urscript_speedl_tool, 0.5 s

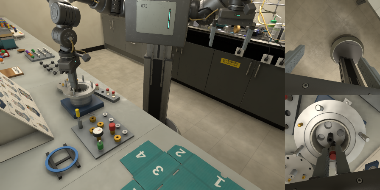R -298 394 708, 0 100 0, -4 0 -100, 14. L 330 193 681, 0 100 0, -97 0 26, 110. Base. Camera 517, 1 53 85, 100 -3 0

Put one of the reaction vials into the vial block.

speedl(in_tool([-0.001, 0.001, 0.043, 0.00, 0.00, 0.00]), a=5) # right
rq_move(229) # right
speedl(in_tool([0.000, 0.000, 0.000, 0.00, 0.00, 0.00]), a=5) # left
rq_move(0) # left
set_base([0.000, 0.000, 0.000])
